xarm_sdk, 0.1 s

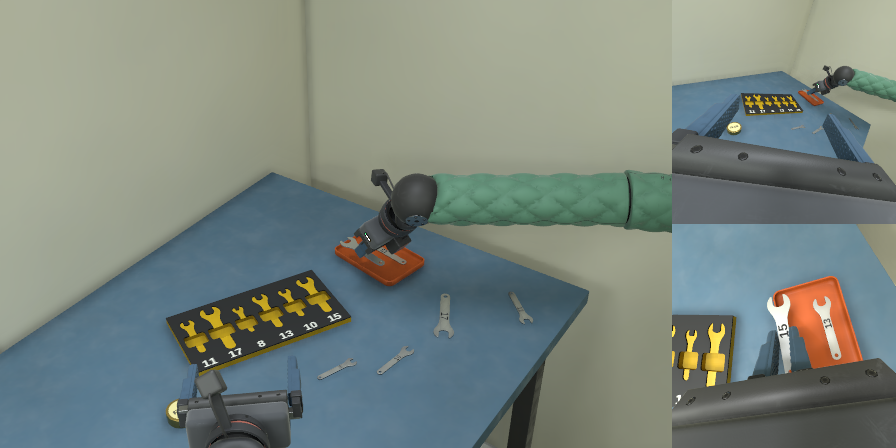R 874 -571 56, 57 -17 -80, -28 -96 0, 14. L 723 -22 267, 58 -80 -15, -81 -59 4, 110. Camera 211 552 1003, 45 -69 -56, -84 -54 -2
right.set_servo_cartesian([873.8, -570.9, 55.8, 179.8, -36.7, -16.0])
right.set_gripper_position(111)
left.set_servo_cartesian([723.3, -21.9, 266.7, 164.3, -81.0, -38.4])
left.set_gripper_position(850)

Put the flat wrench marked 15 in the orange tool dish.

right.set_servo_cartesian([869.6, -591.3, 43.6, 179.1, -36.8, -13.5])
right.set_gripper_position(4)
left.set_servo_cartesian([723.6, -21.6, 266.2, 164.0, -81.1, -38.1])
